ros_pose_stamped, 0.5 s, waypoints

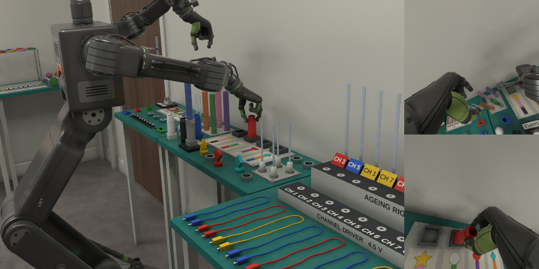R 607 34 846, 2 1 -100, 97 -24 2, 14, tips 15 27 124, 15 68 125, 6 45 62, -10 42 56, -22 41 51. L 489 200 1117, 0 -1 -100, -97 -26 0, 28, tips 15 -17 124, 15 -77 125, 6 -43 75, -10 -40 66, -22 -39 60. Base. Camera -184 -1518 1352, 34 89 -31, 93 -37 -6
right_pose: {position: {x: 0.6074, y: 0.0343, z: 0.8458}, orientation: {x: 0.787, y: 0.616, z: 0.013, w: 0.003}}
right_gripper: {position: 0.0144}
right_thumb: {thumb_x: 0.0152, thumb_y: 0.0271, thumb_z: 0.1239}
right_index: {index_x: 0.0147, index_y: 0.0679, index_z: 0.1248}
right_middle: {middle_x: 0.0063, middle_y: 0.0452, middle_z: 0.0625}
right_ring: {ring_x: -0.0098, ring_y: 0.0420, ring_z: 0.0562}
right_little: {little_x: -0.0217, little_y: 0.0412, little_z: 0.0509}
left_pose: {position: {x: 0.4891, y: 0.1997, z: 1.1168}, orientation: {x: 0.793, y: -0.609, z: 0.002, w: 0.002}}
left_gripper: {position: 0.0282}
left_thumb: {thumb_x: 0.0152, thumb_y: -0.0170, thumb_z: 0.1243}
left_index: {index_x: 0.0153, index_y: -0.0770, index_z: 0.1251}
left_middle: {middle_x: 0.0062, middle_y: -0.0434, middle_z: 0.0746}
left_ring: {ring_x: -0.0099, ring_y: -0.0400, ring_z: 0.0659}
left_little: {little_x: -0.0215, little_y: -0.0392, little_z: 0.0601}
base: {forward: 0.0000, left: 0.0000, turn_left: 0.000}

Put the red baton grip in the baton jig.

right_pose: {position: {x: 0.6070, y: 0.0347, z: 0.8441}, orientation: {x: 0.787, y: 0.616, z: 0.013, w: 0.003}}
right_gripper: {position: 0.0000}
right_thumb: {thumb_x: 0.0160, thumb_y: 0.0427, thumb_z: 0.1196}
right_index: {index_x: 0.0171, index_y: 0.0521, index_z: 0.1204}
right_middle: {middle_x: 0.0063, middle_y: 0.0444, middle_z: 0.0633}
right_ring: {ring_x: -0.0103, ring_y: 0.0414, ring_z: 0.0569}
right_little: {little_x: -0.0210, little_y: 0.0403, little_z: 0.0516}
left_pose: {position: {x: 0.4893, y: 0.1995, z: 1.1168}, orientation: {x: 0.791, y: -0.612, z: -0.001, w: 0.000}}
left_thumb: {thumb_x: 0.0152, thumb_y: -0.0166, thumb_z: 0.1247}
left_index: {index_x: 0.0153, index_y: -0.0772, index_z: 0.1251}
left_middle: {middle_x: 0.0061, middle_y: -0.0436, middle_z: 0.0751}
left_ring: {ring_x: -0.0097, ring_y: -0.0402, ring_z: 0.0661}
left_little: {little_x: -0.0213, little_y: -0.0392, little_z: 0.0597}
base: {forward: 0.0001, left: -0.0001, turn_left: 0.000}
